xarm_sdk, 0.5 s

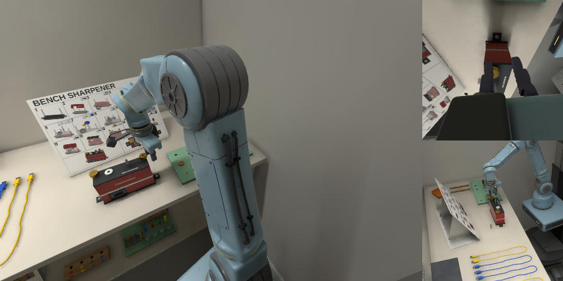R 491 5 123, 0 0 -100, -100 -6 0, 31. Base. Camera 5 130 549, 59 -50 -64, -64 -76 0
arm.set_servo_cartesian([490.9, 4.8, 123.5, -180.0, 0.1, -86.5])
arm.set_gripper_position(362)
base.move(0.0, 0.0, 0.0)

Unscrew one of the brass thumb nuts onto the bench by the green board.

arm.set_servo_cartesian([505.2, 23.6, 124.1, -179.9, 0.1, -86.6])
